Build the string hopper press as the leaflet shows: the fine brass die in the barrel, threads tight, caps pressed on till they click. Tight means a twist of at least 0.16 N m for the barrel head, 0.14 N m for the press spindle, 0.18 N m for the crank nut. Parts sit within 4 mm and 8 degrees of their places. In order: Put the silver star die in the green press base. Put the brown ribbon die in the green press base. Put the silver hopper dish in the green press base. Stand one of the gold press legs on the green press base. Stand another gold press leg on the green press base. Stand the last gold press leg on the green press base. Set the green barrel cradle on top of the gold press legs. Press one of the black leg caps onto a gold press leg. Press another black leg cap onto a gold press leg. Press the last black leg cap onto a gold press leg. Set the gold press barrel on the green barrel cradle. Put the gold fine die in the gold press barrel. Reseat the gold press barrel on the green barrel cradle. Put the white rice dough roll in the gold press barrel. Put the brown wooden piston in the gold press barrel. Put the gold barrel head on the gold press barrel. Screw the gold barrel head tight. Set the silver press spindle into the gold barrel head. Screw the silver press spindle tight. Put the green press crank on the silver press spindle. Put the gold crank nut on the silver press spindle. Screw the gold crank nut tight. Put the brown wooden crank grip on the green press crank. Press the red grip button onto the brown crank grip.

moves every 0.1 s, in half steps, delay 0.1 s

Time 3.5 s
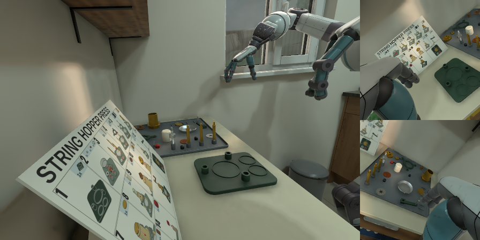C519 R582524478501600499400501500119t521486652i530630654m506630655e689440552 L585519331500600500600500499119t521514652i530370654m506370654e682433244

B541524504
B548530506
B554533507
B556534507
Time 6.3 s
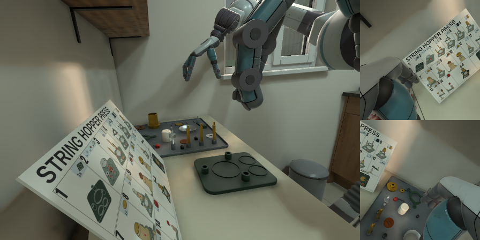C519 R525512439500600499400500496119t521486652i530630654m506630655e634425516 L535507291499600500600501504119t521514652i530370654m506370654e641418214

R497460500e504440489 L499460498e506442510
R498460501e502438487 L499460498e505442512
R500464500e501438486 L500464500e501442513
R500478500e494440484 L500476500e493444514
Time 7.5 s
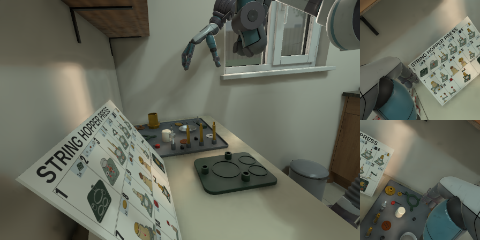C519 R525502439501600499400501496119t521486652i530630654m506630654e633407511 L535498291500600500600500504119t521514652i530370654m506370654e640402218

Ri494500499m501438475
Ri493500499m502436452
Rm502458448
Rm502483467
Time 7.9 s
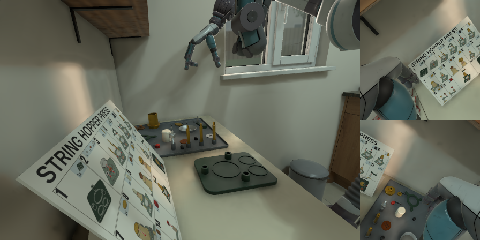C519 R525503439502600499400502496089t521486652i523629653m507563619e633407511 L534498291500600500600500504119t521514652i530370654m506370654e640402218

Rm501495488
Rm501498493
hold
Rt500503501i500490502 L500510503501506502500
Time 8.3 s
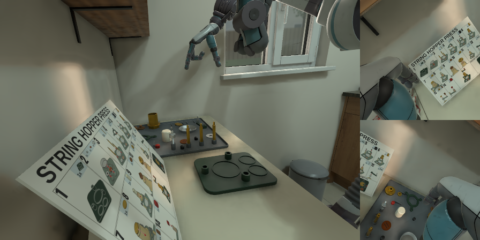C519 R525502439501600499400501496085t521486652i522630653m509555596e633407511 L535498291500600500600500504119t521514652i530370654m506370654e640402218

Rt500506501i500486502 L506528510504518507500
Rt500509501i500485501 L514542517506528513500
Rt500511500i500488500 L520544520508532515500
Rt500511500i500489500 L521542521508532515500
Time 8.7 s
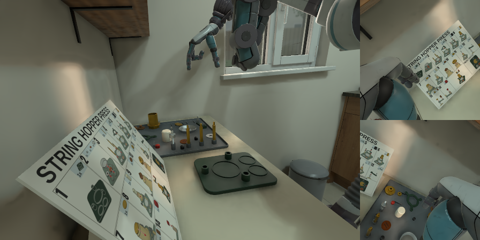C519 R525503439502600499400502496070t522494653i522614654m509555593e633407511 L536504294494600503599506490119t521514652i530370654m506370654e642411211

Rt500511500i500489496 L523542523509534516500
Rt500511500i501489491 L523542523509534516500
Rt500510500i502490486 L521542521509534516500
R500498500t500510494i502493487 L521542521509534516500
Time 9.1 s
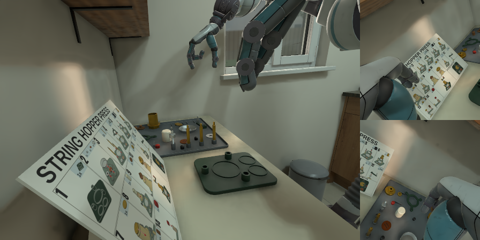C519 R525502439501600499400501496049t522507653i523599648m509555593e633407511 L540512299485598510593518467119t521514652i530370654m506370654e645426202

Rt501511487 L521542521509534513500
Rt502510483i501498494 L521542521509534513500
Rt501505489 L518542521509534516500
Rt501504491i500499498 L518546521509534516500
